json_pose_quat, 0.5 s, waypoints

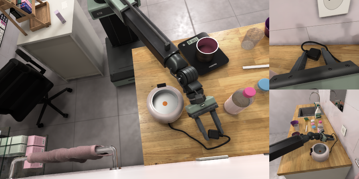R 1057 349 953, 87 18 -45, 21 -98 1, 52. Camera 1125 155 1696, -42 -10 -90, 18 96 -19
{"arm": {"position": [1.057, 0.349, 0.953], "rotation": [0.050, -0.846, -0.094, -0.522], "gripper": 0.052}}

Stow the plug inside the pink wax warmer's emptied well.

{"arm": {"position": [1.058, 0.349, 1.030], "rotation": [0.049, -0.846, -0.094, -0.523], "gripper": 0.020}}
